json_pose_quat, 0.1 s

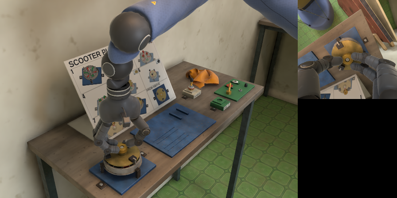R 653 178 86, 1 -1 -100, 62 78 0, 20, tips 0 -23 158, 15 19 160, -15 19 160. Base. Camera 194 655 642, 52 -68 -51, -79 -61 1
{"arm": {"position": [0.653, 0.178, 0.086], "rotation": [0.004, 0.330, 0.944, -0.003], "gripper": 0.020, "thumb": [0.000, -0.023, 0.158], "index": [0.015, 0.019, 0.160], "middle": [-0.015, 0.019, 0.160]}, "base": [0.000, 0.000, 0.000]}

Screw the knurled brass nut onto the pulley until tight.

{"arm": {"position": [0.652, 0.178, 0.086], "rotation": [0.003, 0.349, 0.937, -0.003], "gripper": 0.022, "thumb": [0.000, -0.025, 0.158], "index": [0.015, 0.020, 0.160], "middle": [-0.015, 0.021, 0.160]}}
